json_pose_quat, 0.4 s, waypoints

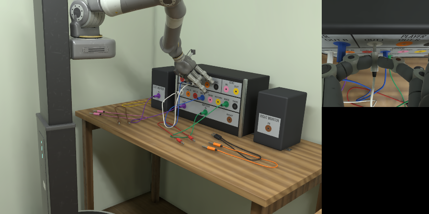R 629 -6 229, 63 10 -77, 17 -99 0, 7, tips 0 -17 158, 30 108 170, 0 13 160, -30 97 176. Camera -419 -1528 599, 47 84 -27, 88 -48 3
{"arm": {"position": [0.629, -0.006, 0.229], "rotation": [0.028, -0.938, -0.079, -0.337], "gripper": 0.007, "thumb": [0.000, -0.017, 0.158], "index": [0.030, 0.108, 0.170], "middle": [0.000, 0.013, 0.160], "ring": [-0.030, 0.097, 0.176]}}

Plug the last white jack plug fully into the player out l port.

{"arm": {"position": [0.632, -0.007, 0.228], "rotation": [0.028, -0.932, -0.076, -0.354], "gripper": 0.000, "thumb": [0.000, 0.003, 0.144], "middle": [0.000, -0.017, 0.138]}}
